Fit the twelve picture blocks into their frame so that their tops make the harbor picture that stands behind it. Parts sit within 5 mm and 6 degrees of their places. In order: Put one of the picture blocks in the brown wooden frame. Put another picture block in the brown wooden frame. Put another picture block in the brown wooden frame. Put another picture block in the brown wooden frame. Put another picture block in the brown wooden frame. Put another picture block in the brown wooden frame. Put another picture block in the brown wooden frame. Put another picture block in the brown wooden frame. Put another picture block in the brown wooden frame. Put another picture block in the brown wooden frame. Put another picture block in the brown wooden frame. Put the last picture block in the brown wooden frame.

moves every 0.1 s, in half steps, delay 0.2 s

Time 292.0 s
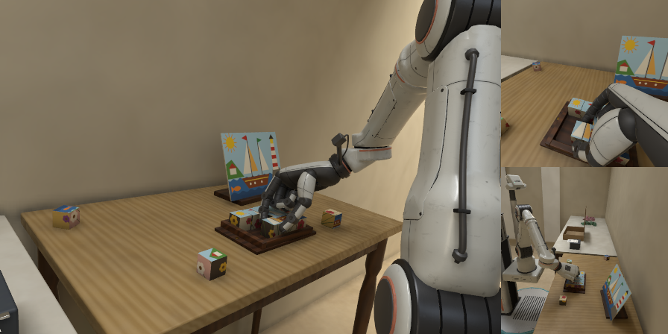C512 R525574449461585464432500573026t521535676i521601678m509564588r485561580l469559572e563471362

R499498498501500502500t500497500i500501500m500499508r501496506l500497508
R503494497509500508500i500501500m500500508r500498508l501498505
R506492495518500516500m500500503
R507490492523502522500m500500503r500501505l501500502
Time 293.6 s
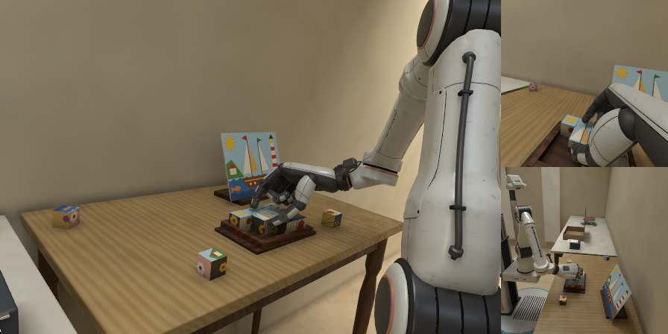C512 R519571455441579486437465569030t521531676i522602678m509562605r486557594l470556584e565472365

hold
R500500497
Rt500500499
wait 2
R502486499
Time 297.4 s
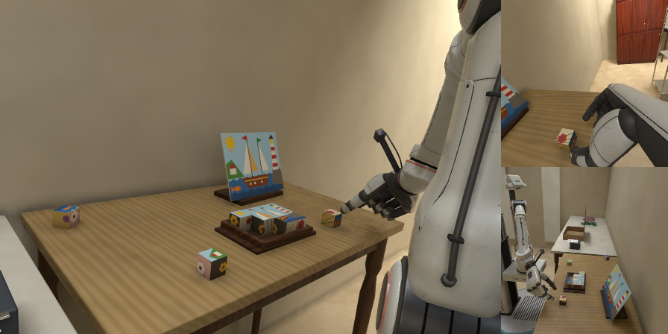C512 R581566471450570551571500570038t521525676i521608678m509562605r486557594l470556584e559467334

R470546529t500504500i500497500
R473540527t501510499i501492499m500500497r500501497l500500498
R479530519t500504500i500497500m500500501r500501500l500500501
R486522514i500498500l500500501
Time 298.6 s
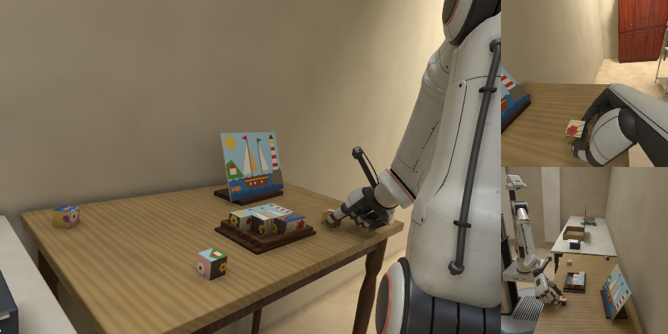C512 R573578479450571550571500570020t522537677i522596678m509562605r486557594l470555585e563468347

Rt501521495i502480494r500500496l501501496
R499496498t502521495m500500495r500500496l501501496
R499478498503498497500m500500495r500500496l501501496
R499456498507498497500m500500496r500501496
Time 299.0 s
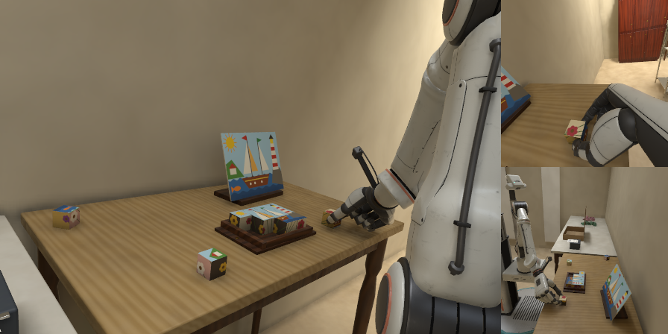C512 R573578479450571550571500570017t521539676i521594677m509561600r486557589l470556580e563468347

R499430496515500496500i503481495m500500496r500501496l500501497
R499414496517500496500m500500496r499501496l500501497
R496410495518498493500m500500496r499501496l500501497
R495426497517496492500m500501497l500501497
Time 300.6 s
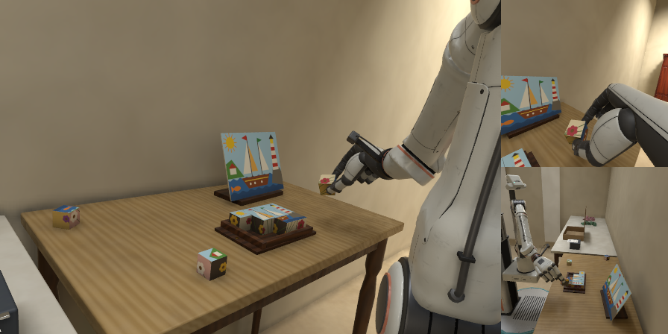C512 R563551471462575554528453584019t522539676i522594677m509564588r486560580l469559573e556468324

R478494482508478475500
R479494483510478477500
R477494485510476477500
R477496485510476477500
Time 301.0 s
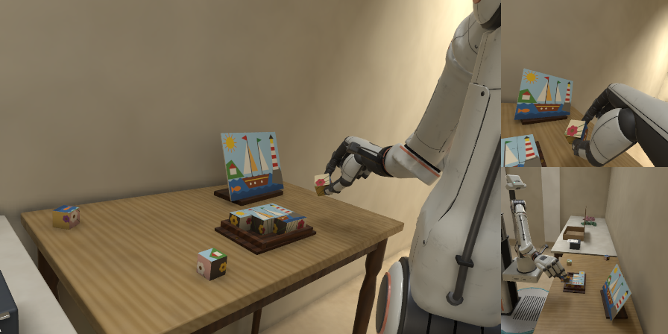C512 R558550467469578554502443582019t522539676i522594677m509564588r486560580l469559573e555468321

R479496483510478477500
R481496482510478477500
R479496483509476480500
R479498483509476480500
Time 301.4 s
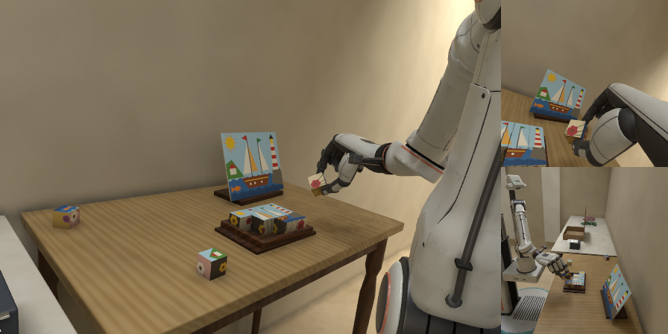C512 R555549464474579555480440577019t522539676i522594677m509564588r486560580l469559573e554469320

R479498483511476478500
R479498483511476478500
R481498482511476478500
R481500482511476478500
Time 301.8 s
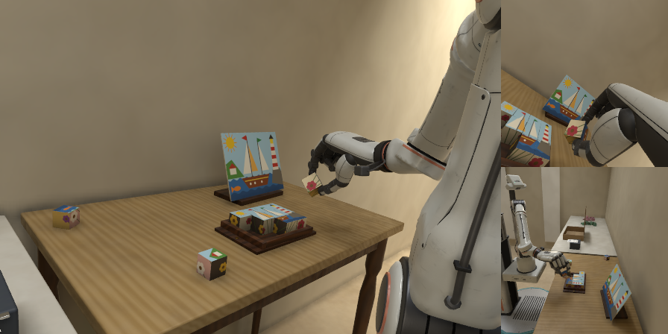C512 R550549460478579557454440565019t522539676i522594677m509564588r486560580l469559573e553469318

R479500483509476480500t501521494r499501499
R479500483509476480500
R481500482509474480500
R482500484509474480500
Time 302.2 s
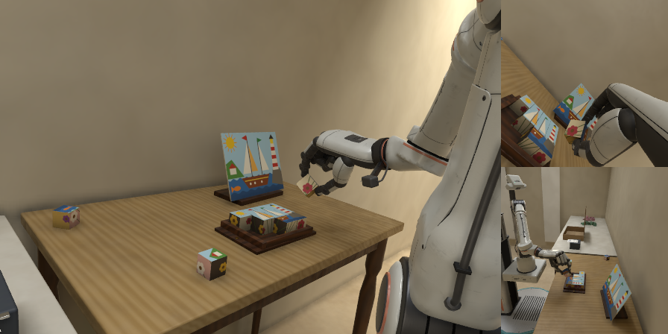C512 R546549457480578560436444552018t521539676i522594677m509564588r486561580l469559572e553469318

R480502485511474481500
R480502485511474481500
R482502484511474481500
R482502484511474481500
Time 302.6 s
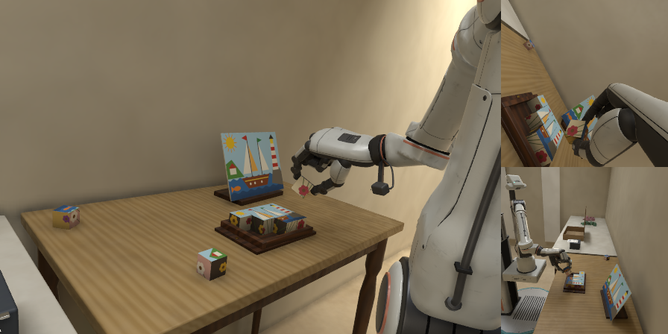C512 R541549453481576563417453531018t521539676i522595677m509564588r485561580l469559572e554469318

R481504482511472481500
R481504482512472483500
R482504484510472484500
R483502485510472484500
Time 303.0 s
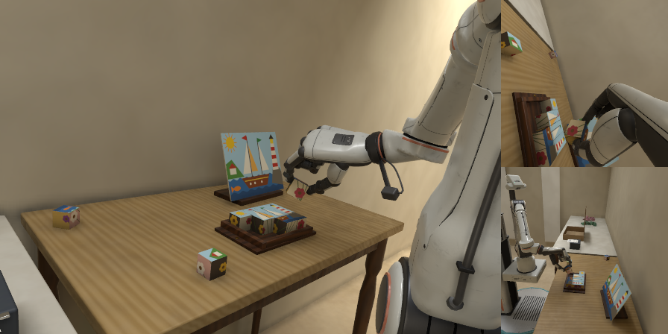C512 R537550449479573565407464510018t521539676i522595677m509564588r485561580l469559572e554469319

R483502485510472484500
R485504484510472484500
R485504484510472484500
R483504485509470485500
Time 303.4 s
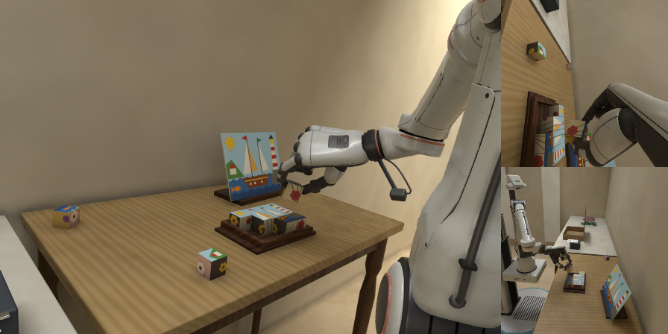C512 R533550446474570567404477487018t521539676i522595677m509564588r485561580l469559572e555469321

R483504485510470487500
R484502487510470487500
R486502486510470487500
R484502487510470487500
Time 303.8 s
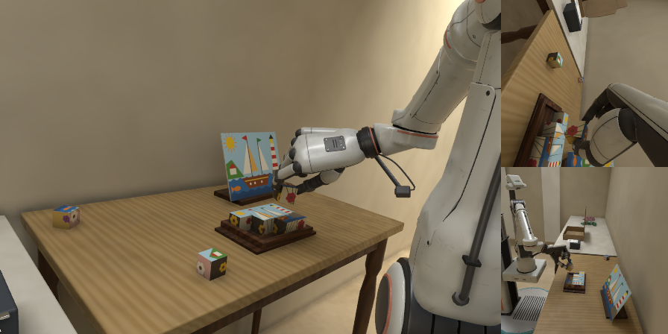C512 R529551443468568566406488468018t521539676i522595677m509564588r485561580l469559572e556468323

R484502487510470487500
R484504487510470490500
R487506487508470491500
R490512490504474492500
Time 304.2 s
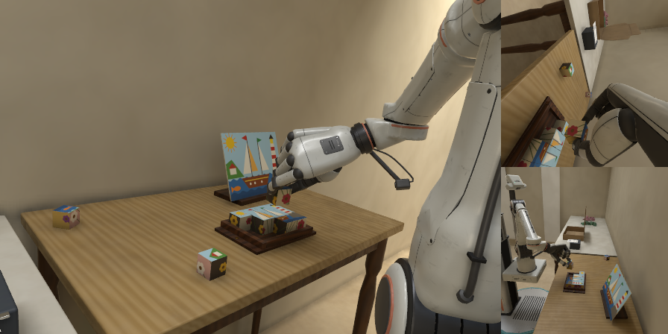C512 R525551439459566563417502444018t521539676i522595677m509564588r485561580l469559572e558468326

R492528496496482495500
R496544498489488499500
R497542500488494502500
R500530500491498502500
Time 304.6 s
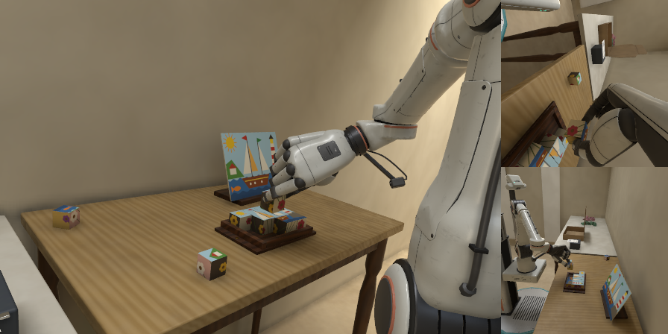C512 R523558438453569555427504432018t521539676i522595677m509564588r485561580l469559572e559467335

hold
R500504500
hold
hold
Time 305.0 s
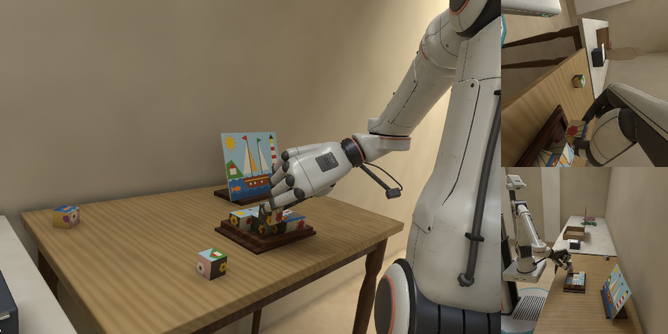C512 R523562437452571552427500431018t521539676i522595677m509564588r485561580l469559572e560467339

hold
hold
R502498499
R503498500
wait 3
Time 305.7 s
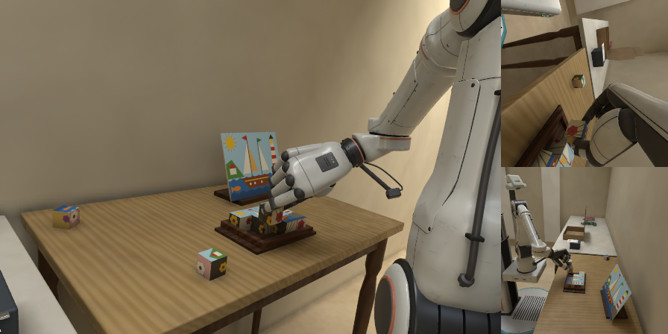C512 R523562438452571552427500431018t521539676i522595677m509564588r485561580l469559572e560467339

R500516500497502500500
R500530503
R497530505
R495522507
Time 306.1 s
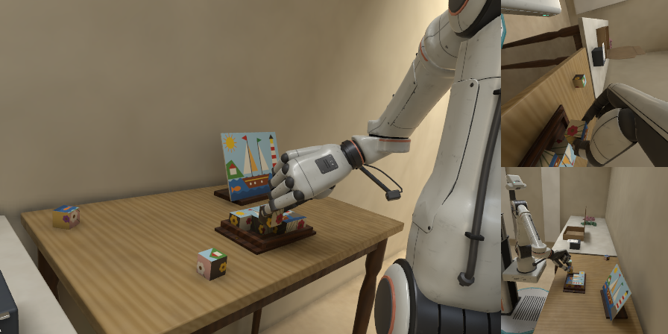C512 R523564438452571551427500432018t521539676i522595677m509564588r485561580l469559572e560467340

R494516505
R495512504
R497510503
R500514500
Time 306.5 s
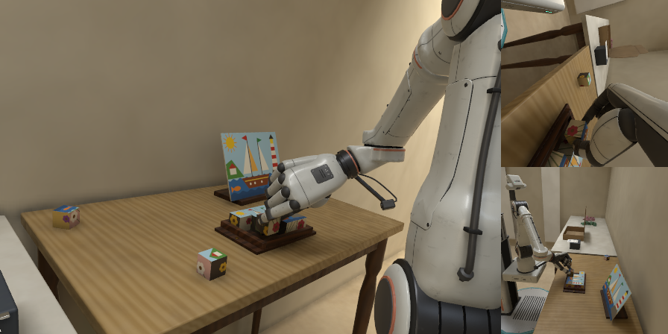C512 R522569439452571551427500432018t521539676i522595677m509564588r485561580l469559572e561467344

R502516499
R502518499
R500516500
R500512500t501516496i502485497
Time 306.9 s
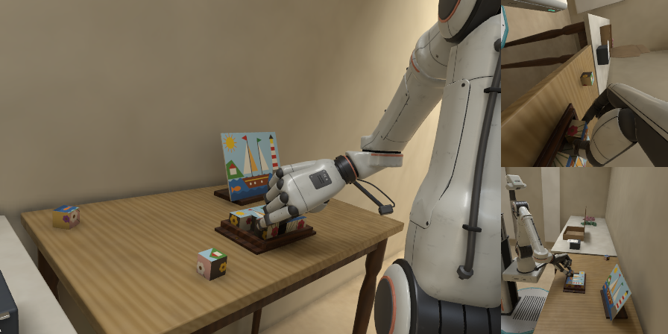C512 R522572439452571551427500432018t521539676i522595677m509564588r485561580l469559572e561467346

R500506500t501505499i501495499
Rt500499500i500500499
R500500497t500499500i500501500
Rt500498500i500501500
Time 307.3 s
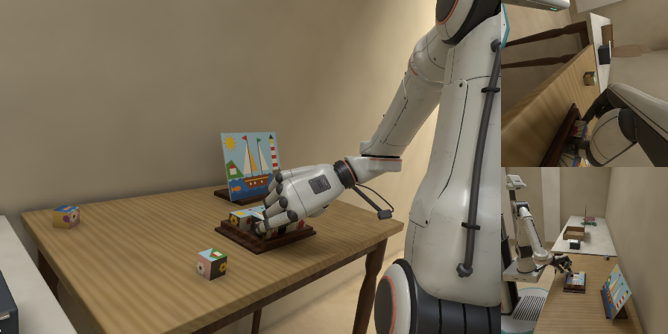C512 R522575439452571551427500432019t521539676i521596678m509564588r485561580l469559572e561468348

Rt500498500i500502500
Rt500495500i500504500m500499503r500499502l500499502
Rt500495500i500505500m500499508r500500505l500499504
Ri500503500m500499508r500498505l500498504
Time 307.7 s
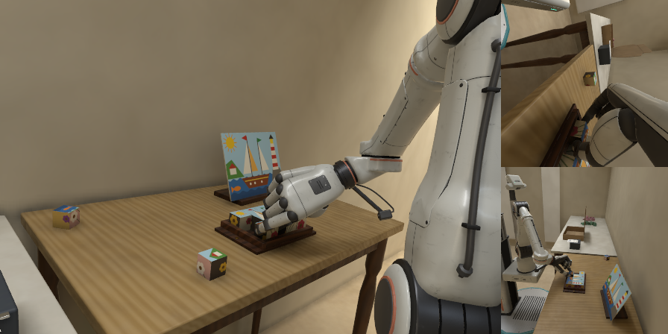C512 R522575439452571551427500432023t521536676i521598677m509564589r485561580l469559572e561468347

Rm499500509r501496506l501498507
R500498500502500499500t500498500m499499508r500497506l501498506
R497494500508500491500m500498506r500498505l501501504
R493490501517500483500t501497501m500500503r500500503l501500502
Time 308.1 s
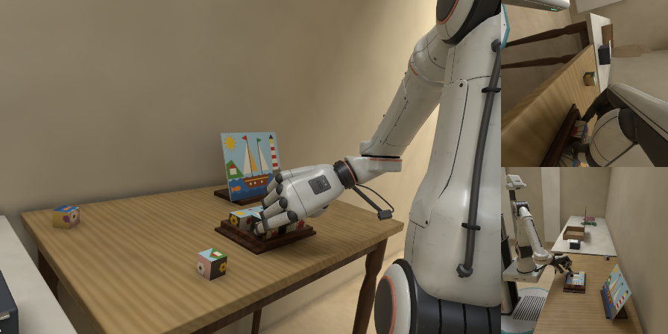C512 R522575439452571552427500432028t521533676i521602678m509562601r486557588l469556581e561468347

R490486500522500477500m500500502r500500503l501500502
R492488499524500473500t500500501
R493488501523500474500t500501500r500501502l500499502
R497490503519500479500
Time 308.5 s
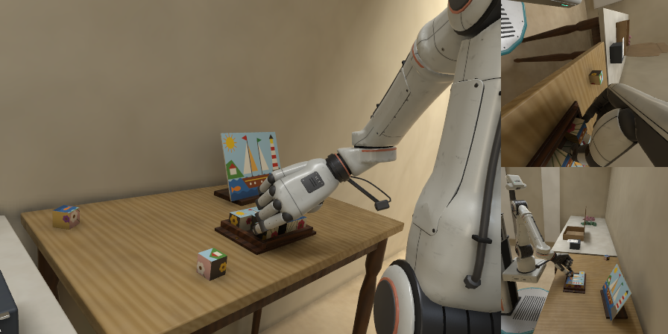C512 R521573440464570562429522434030t522530677i521602678m509561604r486556592l470556584e560467335

R510492512513500487500m500501501
R521496519l501500500
R526500523
R522500521
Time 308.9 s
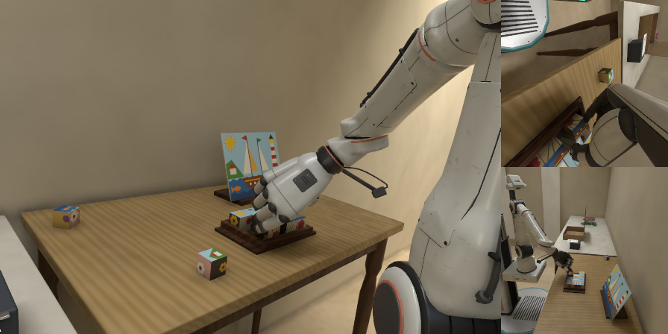C512 R523571443471567569432536437030t522531677i521602678m509562605r486557594l470555585e560467330

R517500515
R510498510
R503498503
R497500497
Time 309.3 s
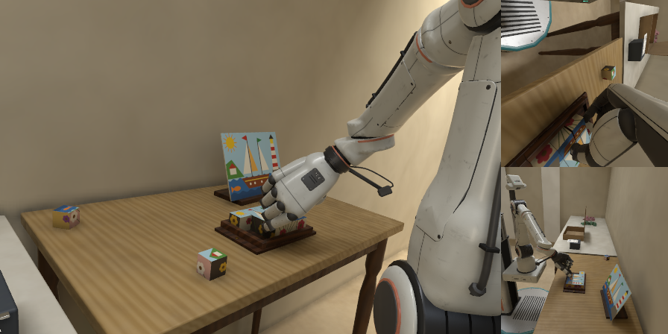C512 R526571446470567568432535436030t522531677i521602678m509562605r486557594l470555585e560467333

R496500495
hold
hold
R499486498
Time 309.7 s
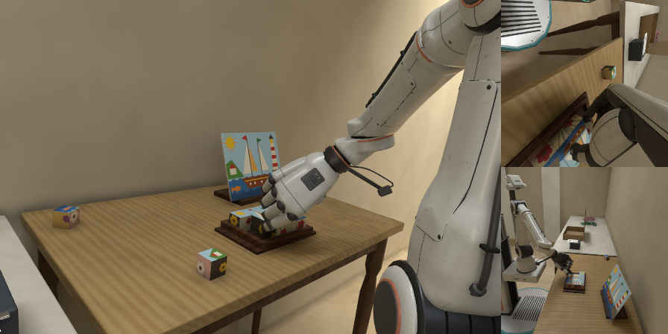C512 R526571446471567569431536436030t522531677i521603678m509562605r486557594l470555585e560467333

R497472497497500500500t500496500i500503501
R492458493495502497500t500494500i500506501
R486456488491504495500i500505500
R476464483482506491500
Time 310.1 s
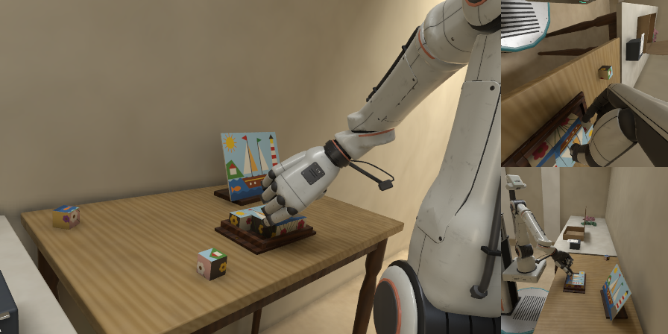C512 R526566445472568568431535436035t522527677i522606678m509562605r486557594l470555585e560467330

R468478477476508489500
R463486473472508487500
R461488470470508485500
R459488471469508484500
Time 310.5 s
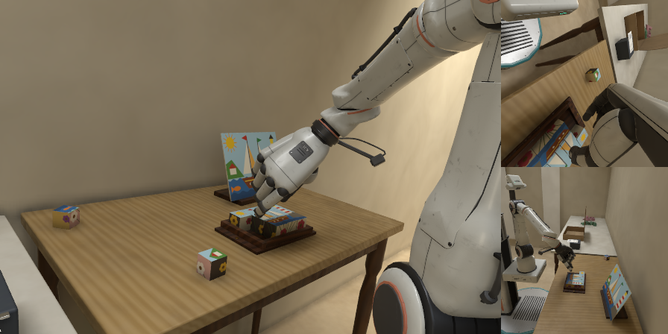C512 R520561440482580557430530435038t521525677i521608678m509562606r486557594l470555585e560467330

R459488471469508484500
R461492470469506484500
R461494470467506485500
R460496473467506485500
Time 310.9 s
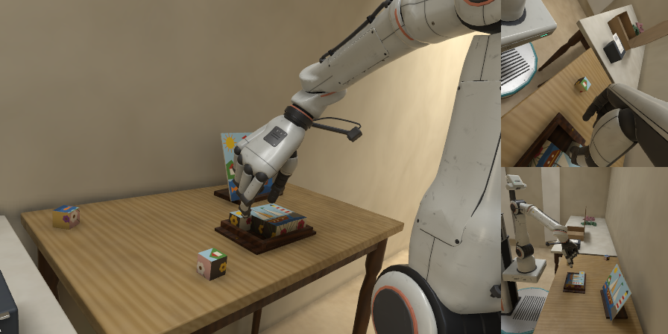C512 R511559432496593537430524433039t521525677i521608678m509562606r486557594l470555585e560467337

R460498473469506484500
R459502471469506484500
R461504470469504484500
R461506470467504485500
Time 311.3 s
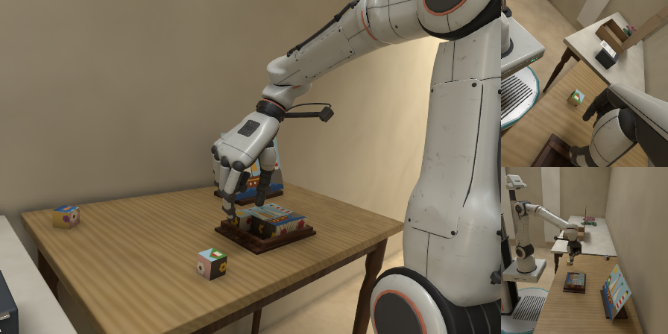C512 R504559426508598518430518431039t522525677i521608678m509562606r486557594l470555585e556468346

R460508473467504485500
R460510473469504484500
R462512472469502484500
R462512469469502484500
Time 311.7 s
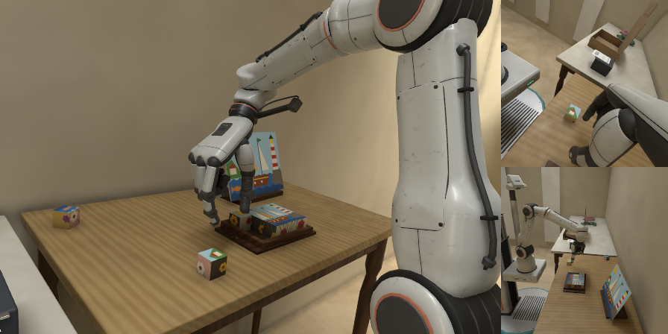C512 R495561418522597492430510430039t522525677i521608678m509562606r486557594l470555585e547471361

R462512472469502484500
R466510474472500484500
R472510479476500486500
R482506484482502491500
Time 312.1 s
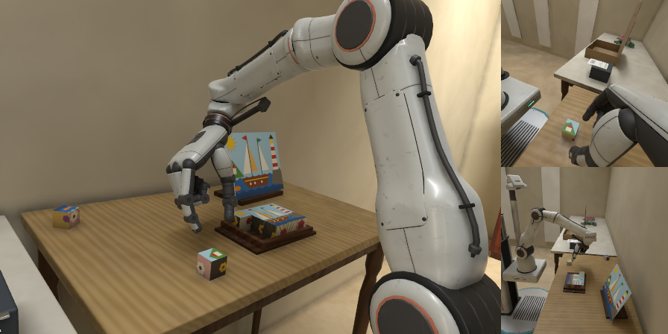C512 R488562411533591473430504429039t522525677i521608678m509562606r486557594l470555585e540476370

R490502490489502496500
R496500495
hold
hold
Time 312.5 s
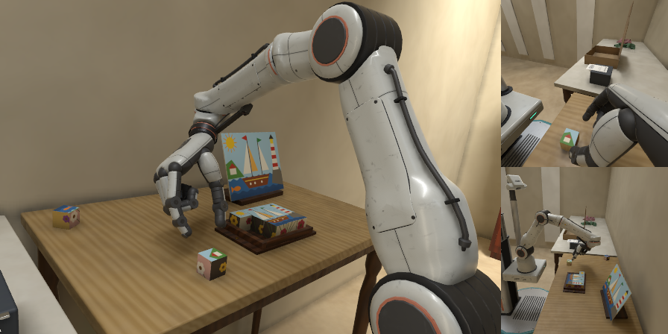C512 R485563408538585463430500428039t521525677i521608678m509562606r486557594l470555585e534480376

R502498499500500500500
hold
R503502497
R511520488
R521538481t500503500i500498500
R525544477500502500500t500505500
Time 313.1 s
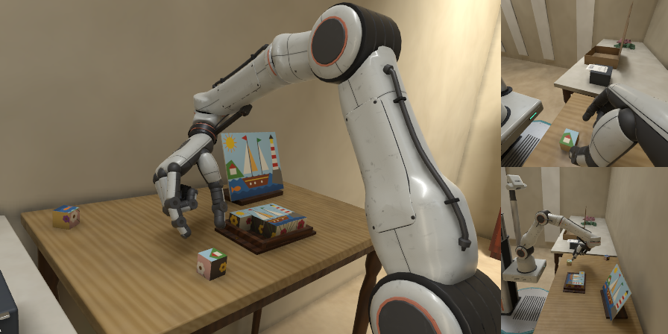C512 R485564408538585463430500429039t521525677i521608678m509562605r486557594l470555585e534481376

R522540480t500510499i500493499m500500497r500500497l500500497
R517532483t500504500i500496500m500499500r500500501l500500499
R513524487i500496500m500500501r500500501l500500501
R508512494t500506499i500495500m499500500r499500500l501500500
